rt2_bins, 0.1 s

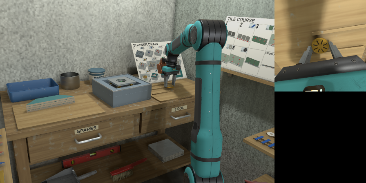R 668 -298 42, 0 0 -100, -5 100 0, 56. Camera -466 682 517, 79 -51 -34, -53 -85 3

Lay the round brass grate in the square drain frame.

0 128 128 127 128 128 128 145
